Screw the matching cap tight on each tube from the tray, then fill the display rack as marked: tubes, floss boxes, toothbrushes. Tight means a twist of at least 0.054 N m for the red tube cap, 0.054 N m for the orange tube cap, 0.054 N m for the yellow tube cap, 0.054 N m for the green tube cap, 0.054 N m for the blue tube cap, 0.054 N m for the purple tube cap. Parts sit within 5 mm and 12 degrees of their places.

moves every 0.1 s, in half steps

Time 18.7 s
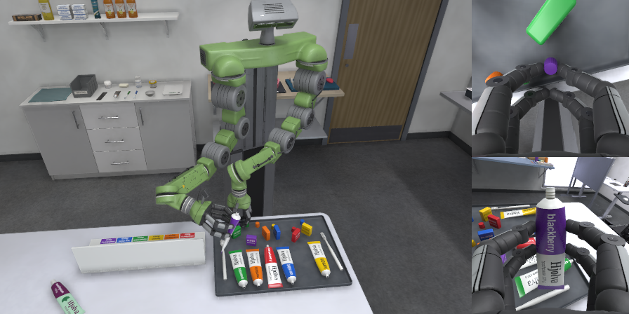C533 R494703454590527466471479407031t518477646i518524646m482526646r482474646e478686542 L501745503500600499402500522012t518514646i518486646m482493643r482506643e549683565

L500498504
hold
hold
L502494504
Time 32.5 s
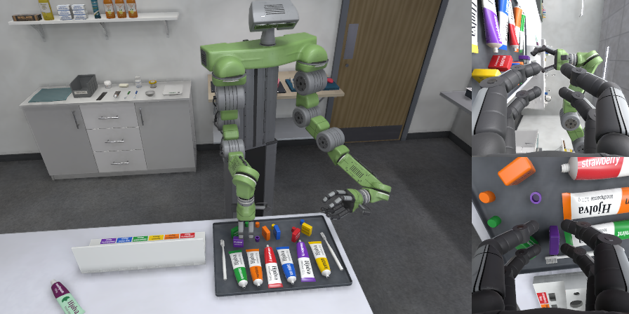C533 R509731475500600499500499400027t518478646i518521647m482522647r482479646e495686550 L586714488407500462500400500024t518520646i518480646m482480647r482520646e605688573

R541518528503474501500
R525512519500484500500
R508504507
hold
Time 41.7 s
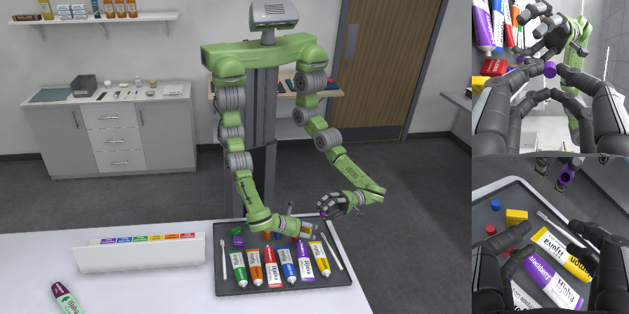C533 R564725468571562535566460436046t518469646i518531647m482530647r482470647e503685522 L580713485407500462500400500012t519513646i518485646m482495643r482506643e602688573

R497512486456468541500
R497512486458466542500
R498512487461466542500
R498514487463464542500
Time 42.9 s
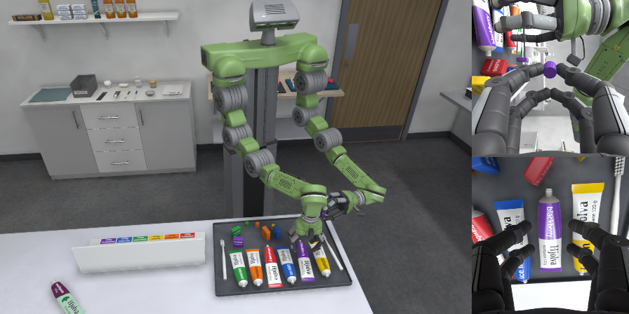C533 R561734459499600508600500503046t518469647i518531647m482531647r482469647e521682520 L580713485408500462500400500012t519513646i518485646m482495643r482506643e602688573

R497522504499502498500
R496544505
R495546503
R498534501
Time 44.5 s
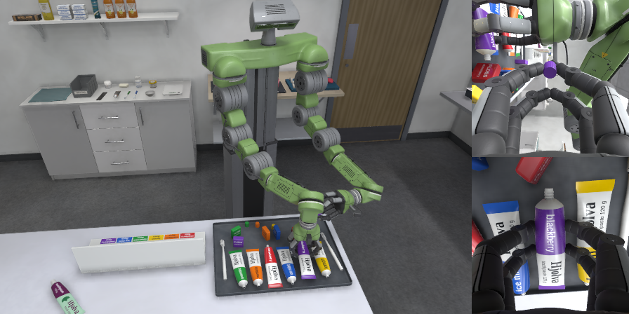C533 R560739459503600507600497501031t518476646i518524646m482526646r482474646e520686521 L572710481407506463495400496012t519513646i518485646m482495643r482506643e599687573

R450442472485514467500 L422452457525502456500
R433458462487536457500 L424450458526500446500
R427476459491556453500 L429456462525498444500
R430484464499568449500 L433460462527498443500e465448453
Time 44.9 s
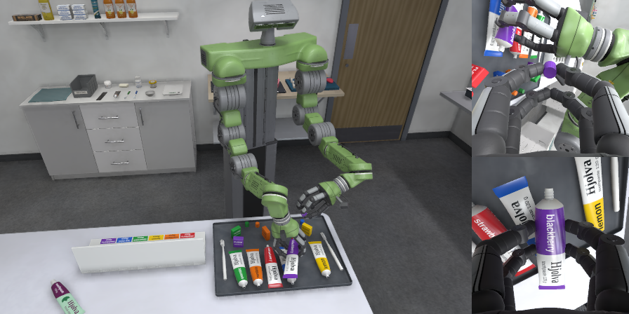C533 R547731450534594492590465473031t518476646i518523646m482526646r482474646e506690526 L557701472418547468458412478012t519513646i518485646m482495643r482506643e592677568

R438482471507570447500 L438462462528498445500
R443474480515568445500 L437460460526498446500
R446464487519566445500 L435460461524498447500
R453458500524560442500 L437464465521498453500
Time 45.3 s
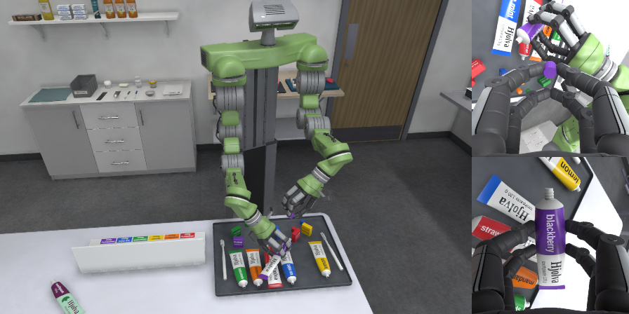C533 R536724445561576477545443431031t518476646i518523646m482526646r482474646e495695534 L544695463443580480429440463012t519513646i518485646m482495643r482506643e582662554

R460450509529558438500 L442470471515498463500e446436434
R468444521535552437500 L457488482509498478500e461474455
R474446529539546435500 L476506492
R477472534539538440500 L490516498499500498500
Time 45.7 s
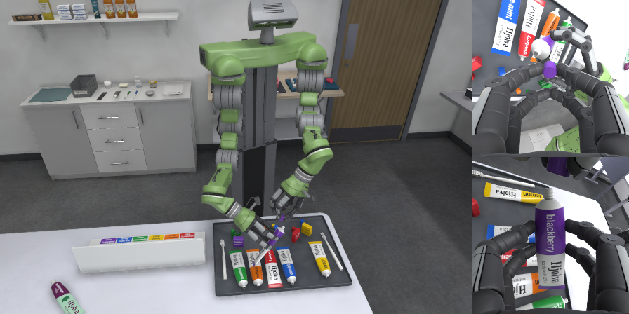C533 R528713449581549467489457411031t518476646i518523646m482526646r482474646e490696544 L535694459455588485422454459012t519513646i518485646m482495643r482506643e574654544

R477500534533528450500 L494514501
R484510522520516469500
hold
hold
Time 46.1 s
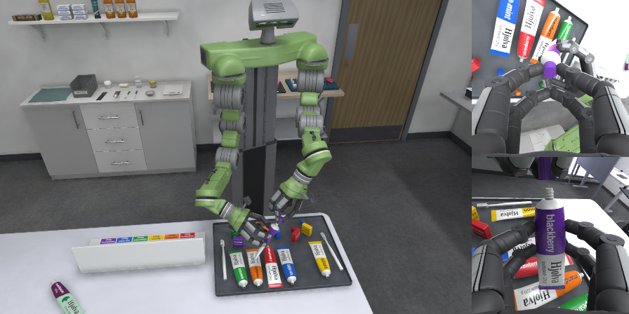C533 R526714452585537463473472408031t518476646i518523646m482526646r482474646e489697551 L535695459455588485422453459012t519513646i518485646m482495643r482506643e573655544

hold
L502498504
hold
R503496505 L503498505
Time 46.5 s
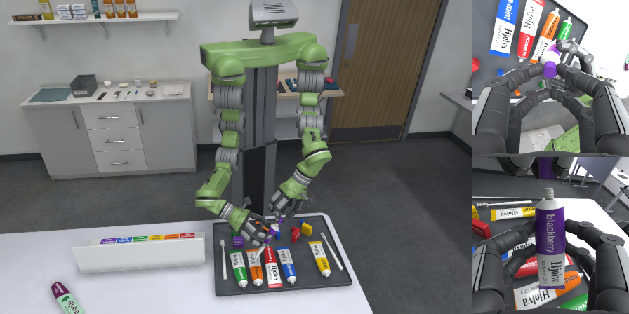C533 R526714452585538464473472408031t518476646i518523646m482526646r482474646e489697551 L535695459455588485422453459012t519513646i518485646m482495643r482506643e573655544

R505496504 L505496504
hold
R502498504 L502498504
hold
hold
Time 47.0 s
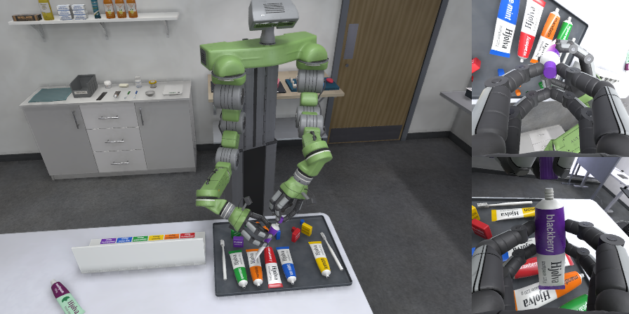C533 R526714453585538464473472408031t518476646i518523646m482526646r482474646e489697551 L535695459455588485422453459012t519513646i518485646m482495643r482506643e573655544

L497506504501500497500
L492512502500500496500
L492512502
L494508501
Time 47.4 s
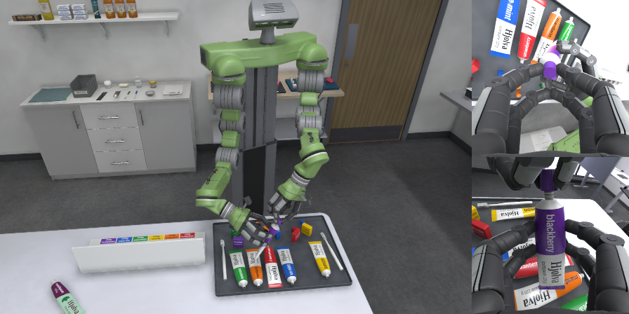C533 R526714453585538464473472408031t518476646i518523646m482526646r482474646e489697551 L534698459457589485421455459012t519513646i518485646m482495643r482506643e572655543

L496508502
L499504503497502499500
R502498504500498500500 L503504505492516497500i501519493m500511495
R502496504500496500500 L504504507482534496500t500487494i501520492m500511494r500489494
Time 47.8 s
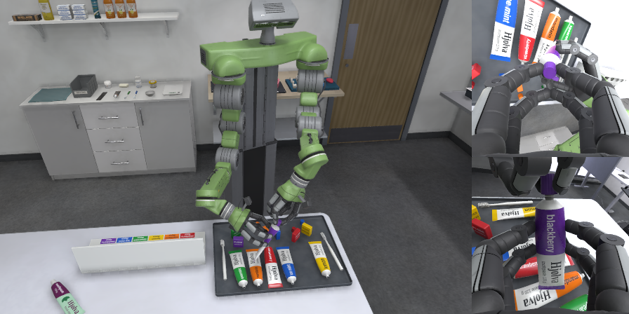C533 R526714453585538465474472408031t518477646i518524646m482526646r482474646e489697551 L534699459457589485417454468012t519513646i518485646m482495643r482506643e572656544

R501496502503494501500 L507506505470556490500
R501496502503494501500 L512508505462576488500
R501496502503492501500e497496490 L513508504454590485500e506530495
R501496502503490501500e498496487 L516508501449600484500t500486494i501521491m500512494r500488494e508534494
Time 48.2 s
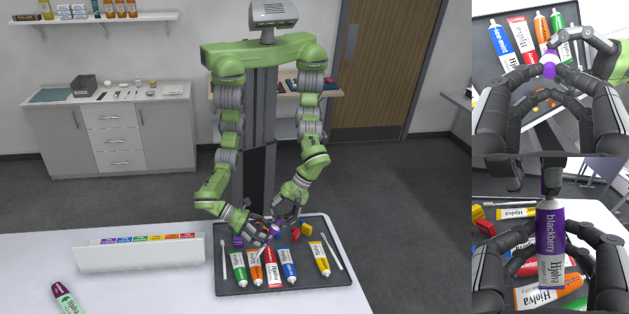C533 R526714453587539470479474406031t518477646i518524646m482526646r482474646e488697548 L536700459456588483413463531012t519513646i518485646m482495643r482506643e573661544

R501496502505490502500 L516508496448604482500
R501494502505490502500 L514506493446604483500
R500494500504490503500 L511504490447604484500
R501496502504490503500 L508504489448604482500
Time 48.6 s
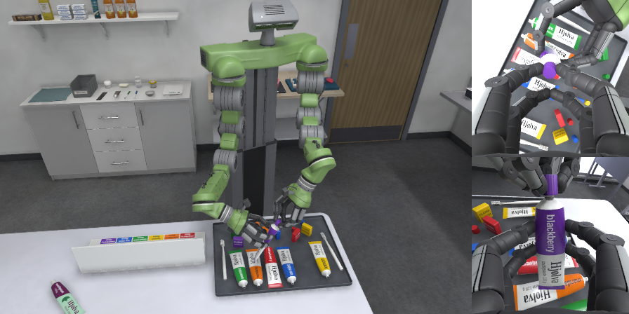C533 R526714452588542477486477404031t518477646i518524646m482526646r482474646e487695543 L538701456454587483460497592012t519513646i518485646m482495643r482506643e575666542

R501496502503490501500 L507500487448604482500
R501496502504490500500 L504500487446604483500
R502496504505490502500 L500498487446604483500
R501496502504490503500 L496496488446604483500
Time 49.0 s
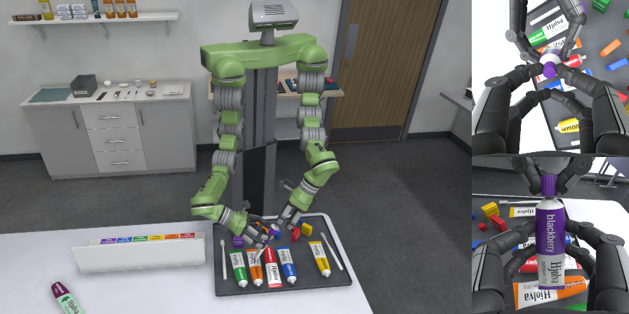C533 R526714452589543485493481402031t518477646i518524646m482526646r482474646e486693538 L539701453453587485536535587012t519513646i518485646m482495643r482506643e576666538

R501496502504492503500 L493494490446602483500
R501496502504492503500 L491494491446602483500
R502496504504490500500 L488492495448602482500
R504496503504490500500 L486492498448604482500
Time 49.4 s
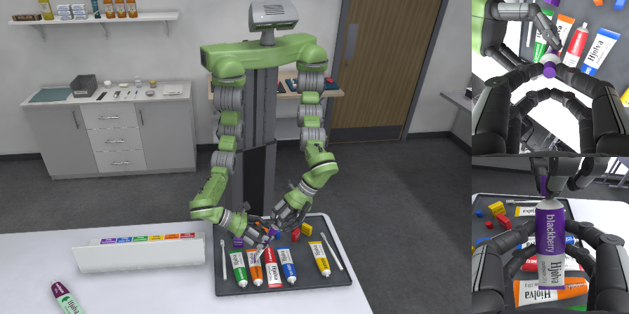C533 R526714452590544493500484401031t518477646i518524646m482526646r482474646e486691534 L536699451453587487585549521012t519513646i518485646m482495643r482506643e574664534

R503496501504490503500 L485492501446604483500
R501496502504490503500 L487492505447602484500t500487494i501521491
R501498502505492502500 L487494509447602484500i501521491
R501498502505492502500 L487494514446604483500i501521491
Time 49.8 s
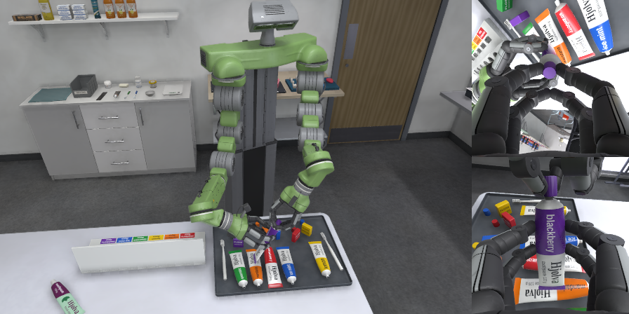C533 R526714452589545500507488401031t518477646i518523646m482526646r482474646e485688529 L533698451454588489574531440012t519513646i518485646m482495643r482506643e572663532

R502496504504490500500 L488494515446604483500i501521491
R501496502503490501500 L489496519447602484500i501521491
R501496502504492503500 L494498519447602484500i501521491
R501498502505492502500e498504474 L497500520446602483500i501521491e497508504
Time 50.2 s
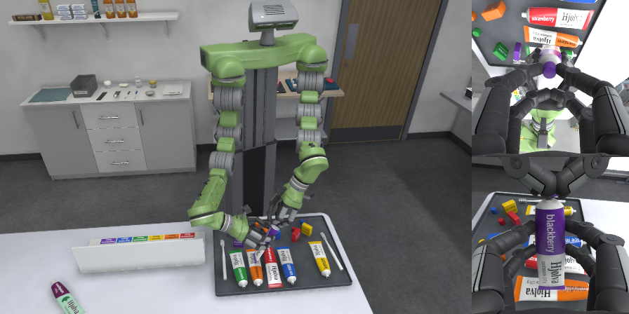C533 R526714452588546508513491401031t518477646i518524646m482526646r482474646e485685524 L531697454456589488510492401012t519513646i518485646m482495643r482506643e571667534

R501498502505490502500 L499502521446604483500i501521491
R501496502504490503500 L504504521447602484500i501521491
R502496504504492503500 L506504517454590485500i502521491
R502498504503494501500 L507504514462576488500i502521491
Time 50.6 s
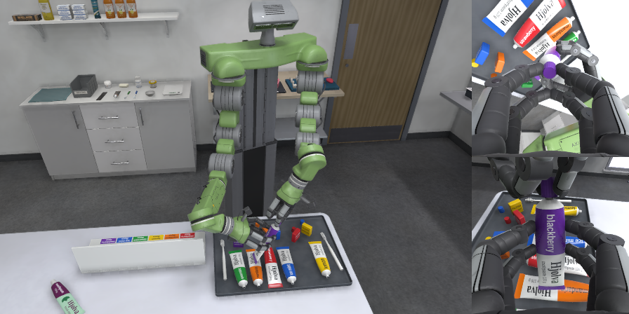C533 R526714452587547515520495402031t518477646i518524646m482526646r482474646e485685520 L532698457457589486444462427012t519513646i518485646m482495643r482506643e570671537

R501498502502496499500 L506502512470556490500i502521491
R501498502500496500500 L505502509481538494500i502521491
R502498504501498502500 L503500505490520498500i502521491
L502498504497506499500t499486494i502521491
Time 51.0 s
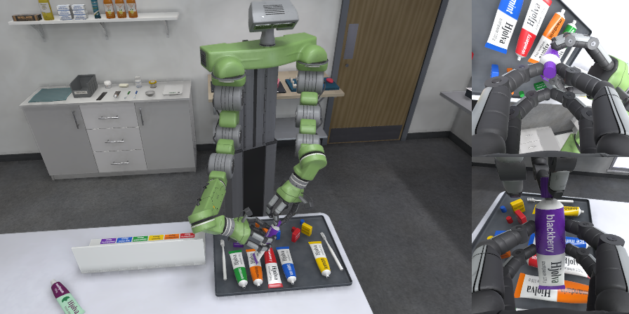C533 R526714452587547517522496403031t518477646i518523646m482526646r482474646e485683518 L533699458457589485427456448012t519513646i518485646m482495643r482506643e571673538

Li502521491
R500496504 Li502521491
Li502521491
Li502521491
Li502521491
L500500504i502521491
Lt500487494i501521491
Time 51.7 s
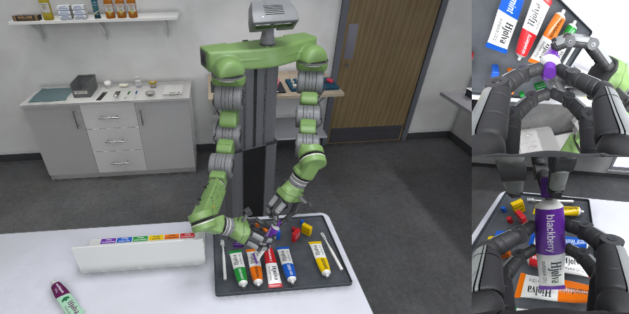C533 R526714452587547517522496403031t518477646i518523646m482526646r482474646e485683518 L533699458457589485427457448012t518513646i518485646m482495643r482506643e571673538

Li501521491
Li501521491
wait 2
Lt500493497i501511496m500506497r500494497
L499500503501498502500t500500501i500501500m500501500r500499500
Lt500501500i500499500m500499500r500501500
L499498503503494501500t500502500i500499500m500498500r500501500
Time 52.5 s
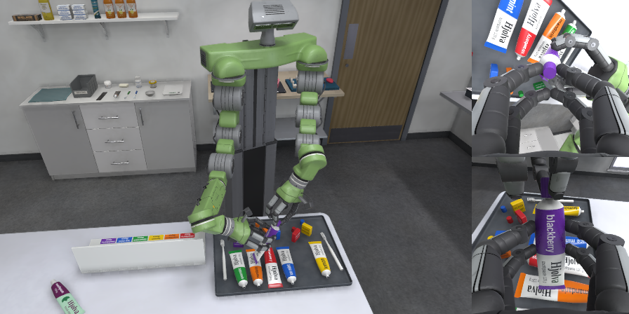C533 R526714452587547517522496403031t518477646i518523646m482526646r482474646e484683518 L532699458457589485428456446015t518514646i518483646m482493644r482508644e571673538

L499498503508484503500i500498500m500498500r500502500
L498496501516470505500t500503500i500498500m500498500r500503500
L496496497527450509500t500506500i500494500m500491501r500509501
R502498504499502498500 L496492493535430511500i500496500m500489502r500510502
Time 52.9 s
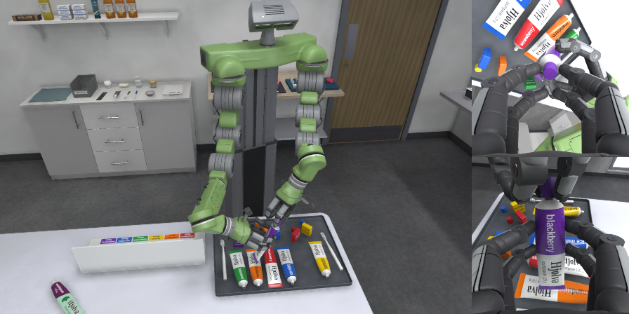C533 R526714452587547517522496402031t518477646i518523646m482526646r482474646e485683518 L531699457457589487449464422023t518519646i518480646m482488644r482513644e570671537

L497492490543414514500i500498500m500490502r500509502
R499498503498502501500 L499492489546406515500t501501500m500493502r500506502
R499498503498502501500 L501494488548404516500
L505496488548402516500
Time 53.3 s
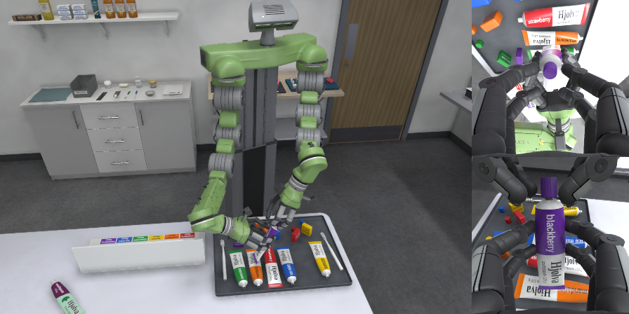C533 R526714452587547515520495402031t518477646i518523646m482526646r482474646e485684519 L531698454456589488516495401027t519521646i518479646m482480646r482520646e570666535

R501498506499502498500 L508498489549402517500
R503498505497504499500 L511500490549402517500r500501500
R502498504 L512500492551402516500
L513502495550402515500
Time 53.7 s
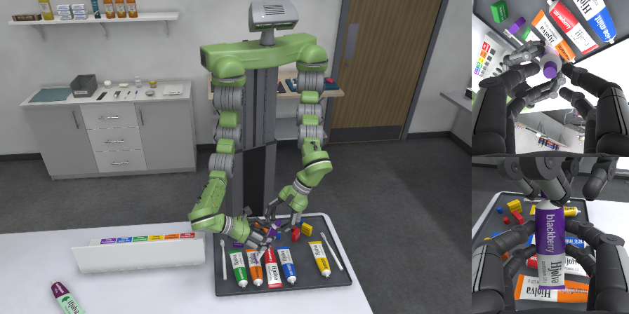C533 R526714452588546513518494402031t518477646i518523646m482526646r482474646e485685520 L533698451454588489575532441027t519521646i518479646m482480646r482521646e572661533

R500498504500502500500 L516504496550402515500
L516506501548402516500e510498502
R500498504497502499500 L516504505549402517500e509506504
R502496504497502499500e500504500 L515506508549402517500e511502508
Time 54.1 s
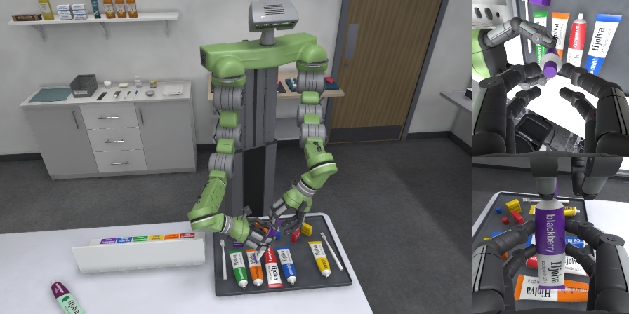C533 R526714452588546512517493402031t518477646i518523646m482526646r482474646e485686521 L536699450452587487585549519026t519521646i518479646m482480646r482521646e574660534

L514506511551402516500
R502498504498502501500 L514506515550402515500
L511506517550402515500
R500496504497502499500 L507504519551402516500
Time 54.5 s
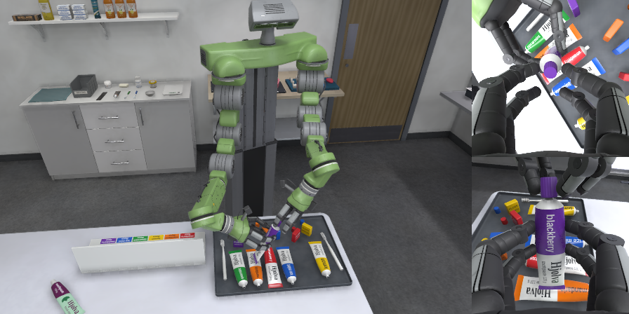C533 R526714452588547510516492402031t518477646i518523646m482526646r482474646e485686522 L539701453453587485540536584026t519521646i518479646m482480646r482521646e575660538

R499496503499504498500 L504502521549402517500
L502502521549402517500
R500498504498502501500 L498500521551402516500
R502498504498502501500 L496498518551402516500e495494512
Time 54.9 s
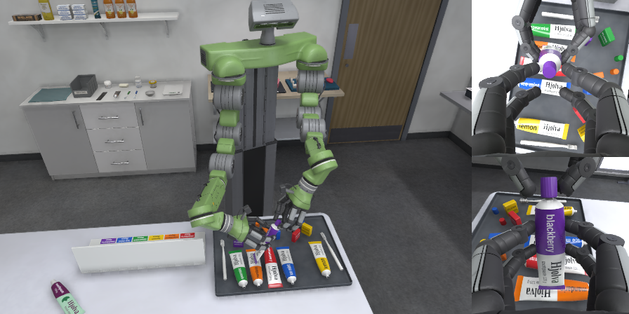C533 R526714452588546508514491401031t518477646i518523646m482526646r482474646e485687523 L538702456454587484468501595026t519521646i518479646m482480646r482521646e576659543

R502498504 L493496517550402515500e493502508
R502498504499502498500 L490496516550402515500
R500498504497502499500 L489492514549402517500e492494506
R500498504 L487492514551402516500e492500502
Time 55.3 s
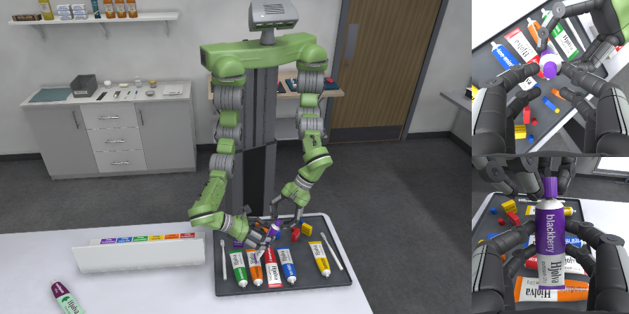C533 R526714452589546506512490401031t518477646i518523646m482526646r482474646e485688524 L536701459456588483417467544026t519521646i518479646m482480646r482521646e574658545

R500496504498502501500 L484490508551402516500e490496494
R501498502500504500500 L486488503548404516500e491490491
R501498502 L489492501543414514500e492486488
L491492500538428512500t500498500i500502500m500502500r500498500e494484488
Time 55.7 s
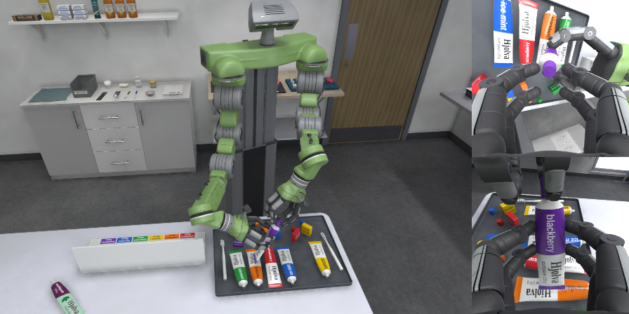C533 R526714452589546505511490401031t518477646i518523646m482526646r482474646e485689525 L533699459457589485416454472026t519521646i518479646m482480646r482521646e572657544

R502498504497500499500 L494494501527446509500t500492500i500508500m500505500r500495500e495484491
L496496502519464506500t500491500i500510500
R500498504 L499496503508482503500t500496500i500505500m500505500r500495500
L500498504503494501500t500499500i500499500m500505500r500495500
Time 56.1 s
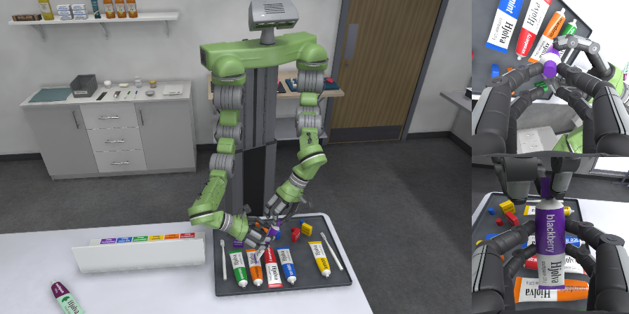C533 R526714452589546504510489401031t518477646i518524646m482526646r482474646e485689526 L532699458457589485427456448015t519515647i518484647m482485647r482516646e572654543

L500498504t500501500r500495500
Lt500495498i500508497m500505498r500495498
Lt500488496i500519493m500513494r500487494
Lt500482492i500528488m500521489r500479489
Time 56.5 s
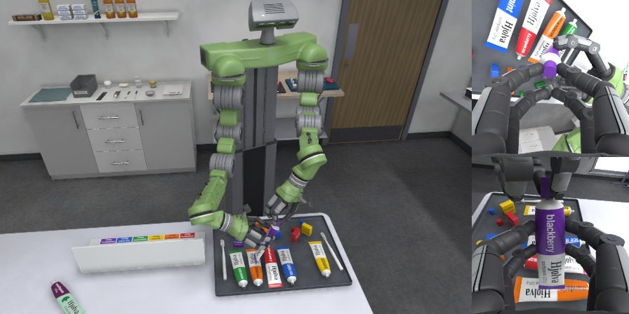C533 R526714452589546504510489401031t518477646i518523646m482526646r482474646e485689526 L532699458457589486427457448013t519513646i518485646m482493643r482507643e572654543

Lt500482492i500527487m500519490r500481490
R501498502 Lt500481491i500528486m500516491
Li500527487
hold
Lm500516492
hold
L503498505495508498500
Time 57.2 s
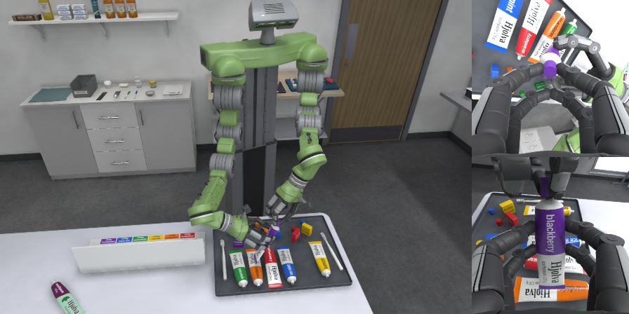C533 R526714452589546504511489401031t519477646i518523646m482526646r482474646e485689526 L532699458457589486426456449012t519513646i518485646m482495643r482506643e572654543

L505500506487526496500
L508502507476546492500
L511504508466566491500
R499496503501498502500 L514504506458582488500
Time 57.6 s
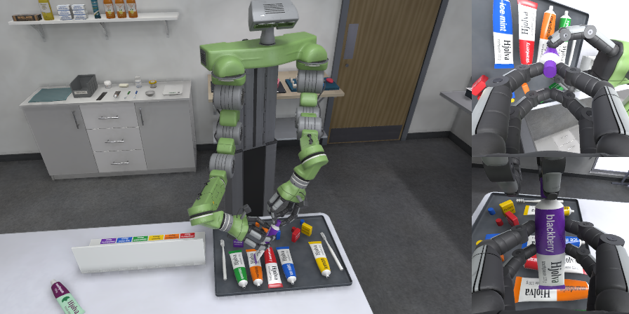C533 R526714452589546505511489401031t519477646i518523646m482526646r482474646e485689526 L534700459457589485411455490012t519513646i518485646m482495643r482506643e572657544

Re502494490 L517506502450596485500e508536498
R501498502e499494494 L518506500446602483500e508536494
R502500504502498499500e500496496 L517506498446602483500e508528489
L514502493446602483500
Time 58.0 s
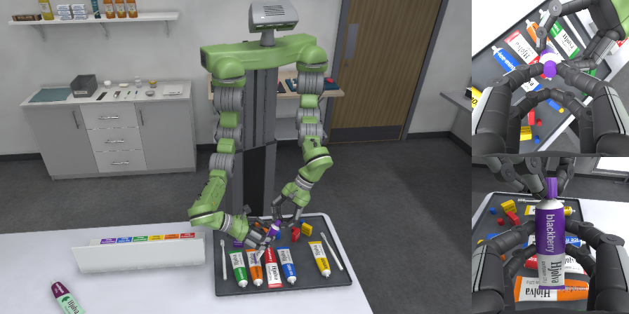C533 R526714452589546506512490401031t519477646i518523646m482526646r482474646e485688525 L537701458455588483430477567012t519513646i518485646m482495643r482506643e574665544

R501498502501498502500 L513502491446604483500
R501496502501498502500 L511500487449604484500
L509498486449604484500
R502498504502498499500 L504496487446602483500
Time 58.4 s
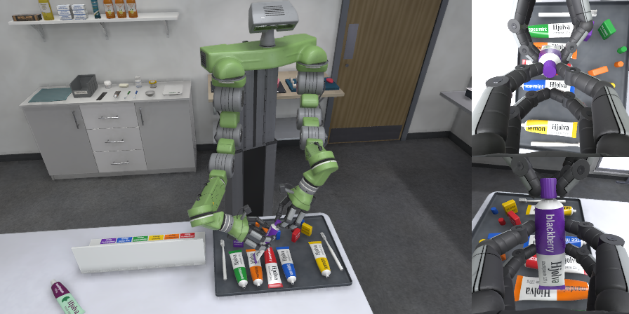C533 R526714452588546508513491401031t519476646i518523646m482526646r482474646e485687524 L539702455453587485497516599012t519513646i518485647m482495643r482506643e575666540

R502498504502496499500 L500496487444604484500
R499498503 L495494487446604483500
R499498503501498502500 L492492488446604483500
R501498502501498502500 L489490492447604484500
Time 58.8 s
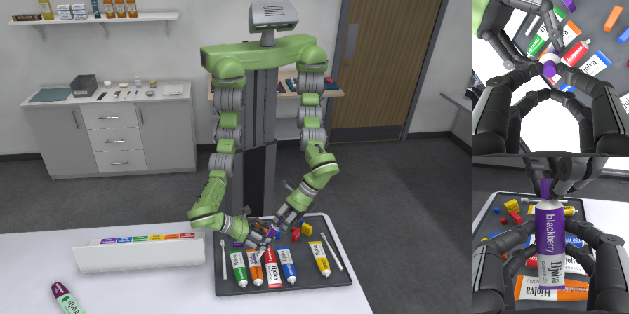C533 R526714452588547510515492402031t519476646i518523646m482526646r482474646e485686522 L538701451453587486566546560012t519513646i518485647m482495643r482506643e575665535

L488488495447604484500
R502498504502498499500 L487488497446602483500
L486490503446604483500
R500498504501498502500 L485490506446604483500
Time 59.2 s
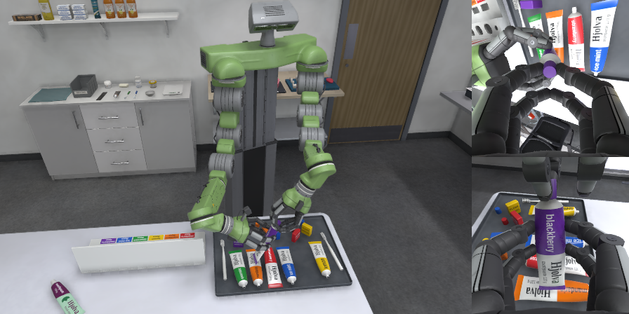C533 R526714452588546512517493402031t519476646i518523646m482526646r482474646e485685521 L534699450453588488587543478012t519513646i518485647m482495643r482506643e573663532

R499498503501498502500 L485490510446604483500
L487490514447602484500
R502496504500498500500 L488492515447604484500
L492494520446604483500
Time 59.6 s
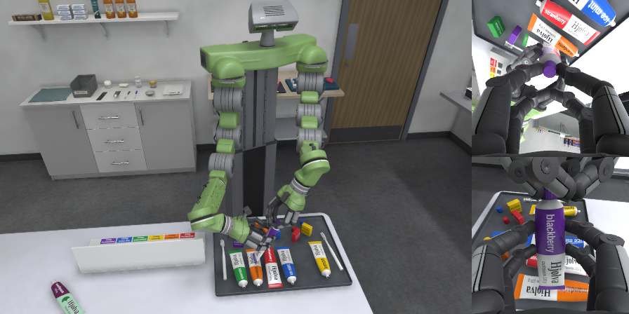C533 R526714452587547513518493402031t519476646i518523646m482526646r482474646e485685521 L531698452455589488546512412012t519513646i518485647m482495643r482506643e571665533

R501498502503498501500 L495496521446602483500
R501500502503498501500 L498500521449600484500
R501498502500498500500 L499500521454592485500
R500498504500498500500 L502500517461578489500
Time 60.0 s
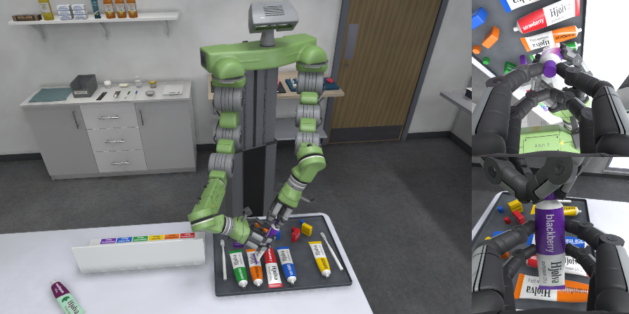C533 R526714452587547515520494402031t519476646i518523646m482526646r482474646e485684519 L531698456457589487477475406012t519513646i518485647m482495643r482506643e570670535

R500498504 L504500516465566489500
L505500513470556490500
R502498504500498500500 L505502511476548492500
L505500509481540494500
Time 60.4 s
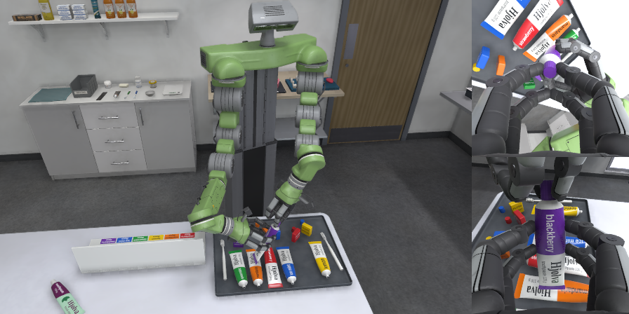C533 R526714452587547516521495402031t519476646i518523646m482526646r482474646e484684519 L531699457457589486442461429012t520513646i518485647m482495643r482506643e570673537

L505500509483534493500
L506500508484530495500
L504500507487526496500
R500498504501498502500 L503500505492518497500
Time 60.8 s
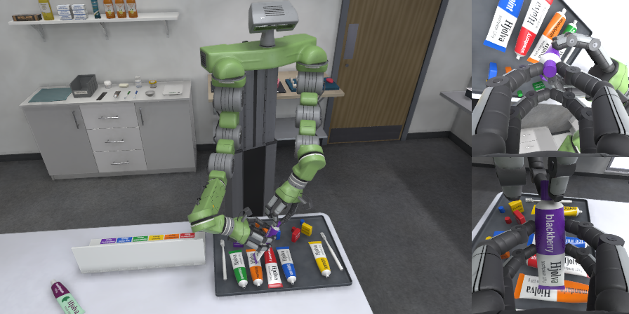C533 R526714452587547516520495402031t519476646i518523646m482526646r482474646e484684519 L532699458457589485427457447011t520513646i518485647m482495643r482506643e570675537

L503498505
Rt500511496m500483495r500520493 Li501528487
Li501528487
Li502528487
Lt497482492i502527487
Li502527487m500515492r500485492
L502496504i502527487
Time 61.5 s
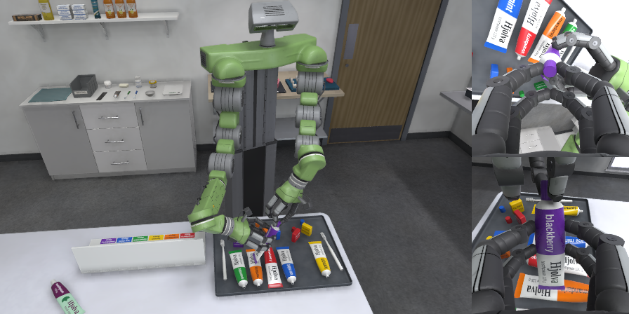C533 R526714452587547516521495402031t519476646i518523646m482525646r482474646e484683519 L532699458457589486427456448012t520513646i518485647m482495643r482506643e570675537

Lt498483492i502526488r500486493
Li502525488m500514493
Lt498484492i503525488m500513493r500487493
Li503524489m500513494r500488494
Lt499488495i502519492m500510496r500491496
L502496504t500496499i501507498m500503499r500497499
Lt500501500i500499500m500500499r500501500
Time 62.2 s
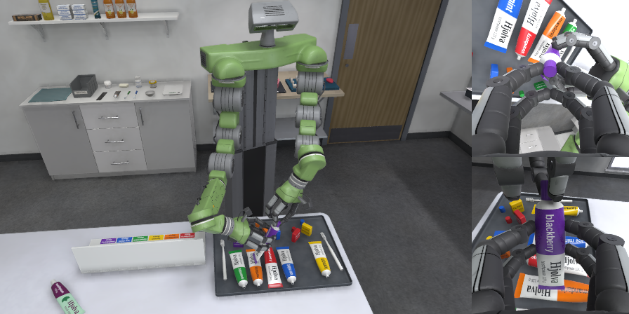C533 R526714452587547516521495402031t519476646i518523646m482525646r482474646e484683519 L532699458457589486427456448012t520513647i518485647m482494644r482506643e570675537

L503496505t499501500i500499500m500499500
Lt499502500i500498500m500498500r500501500
L502496504t500502500m500498500r500502500
R501496502 Lt500505499i500495499m500493500r500506500
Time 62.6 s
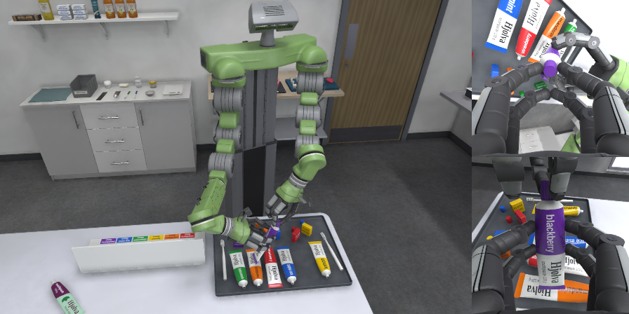C533 R526714452587547517521495402031t519477646i518523646m482526646r482474646e484683518 L532699458457589486426456448018t520516647i518482648m482492644r482508644e571675537

Lt499505499m500490502r500510502
L511480508i500497499m500490502r500510502
L523460513i500499500m500492502r500508502
L538464534500500496500
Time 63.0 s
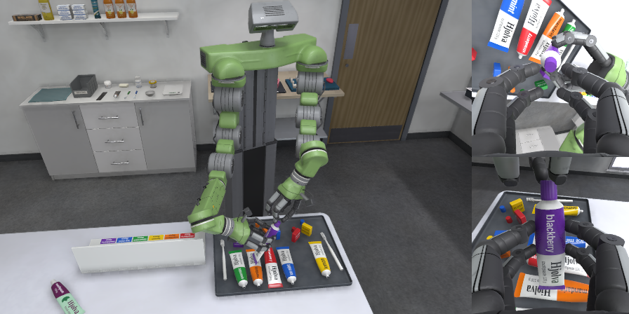C533 R526714452587547517521495402031t519477646i518523646m482526646r482474646e484683518 L534695459457589485426456448026t519521646i518479646m482482645r482518645e572674537

R503498505 L551486559503502489500i500501500m500497501r500503501
R516504510489494505500 L554514578505502484500t500497500i500505499m500504500r500496500
R535510511476486515500 L551536586509502478500t500500501i500501500m500499501r500501501
R548518514465476525500 L550550593510502472500t500498499i500505498m500504499r500497499
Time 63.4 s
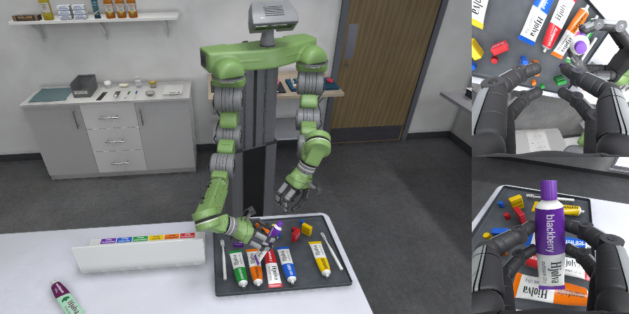C533 R529715453583552517527489404031t519477646i518523646m482526646r482474646e487684519 L545697473467594488422466448022t519519646i518481646m482482646r482518646e574679546

R557524515456468532500 L549556596511504469500t500501500i500498500m500498500r500502500
R558526517450460535500 L548560599511504469500m500498500r500502500
R557524515453454535500 L548564599511504469500i500497501m500497501
R554522513458450537500 L548566597512502471500
